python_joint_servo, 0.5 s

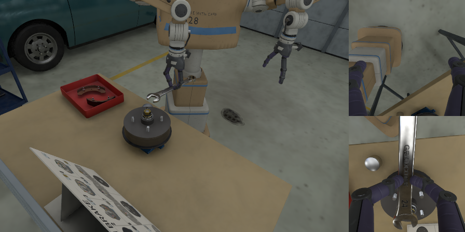R joints 110 18 -112 107 -69 13 140, 358 -157 211, 0 0 -100, 79 62 0, 9, tips 0 -13 143, 0 12 145. L joints 127 48 -121 128 -73 17 -9, 309 313 257, 0 -2 -100, 100 8 0, 126, tips 0 75 146, 0 -74 146. Torso joints 577. Base. Camera 1167 -287 744, -74 14 -65, 11 99 8
right.servo_j([1.919, 0.310, -1.956, 1.870, -1.212, 0.228, 2.445])
right.gripper.move(0.009)
right.move_thumb(0.000, -0.013, 0.143)
right.move_index(0.000, 0.012, 0.145)
left.servo_j([2.223, 0.842, -2.115, 2.233, -1.269, 0.304, -0.162])
left.gripper.move(0.126)
left.move_thumb(0.000, 0.075, 0.146)
left.move_index(0.000, -0.074, 0.146)
torso.move(0.577)
base.move(0.000, 0.000, 0.000)

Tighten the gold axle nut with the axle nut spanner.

right.servo_j([1.923, 0.305, -1.949, 1.883, -1.215, 0.227, 2.462])
right.gripper.move(0.000)
right.move_thumb(0.000, 0.012, 0.129)
right.move_index(0.000, -0.027, 0.117)
left.servo_j([2.229, 0.856, -2.116, 2.248, -1.272, 0.302, -0.162])
left.move_thumb(0.000, 0.074, 0.146)
left.move_index(0.000, -0.073, 0.147)
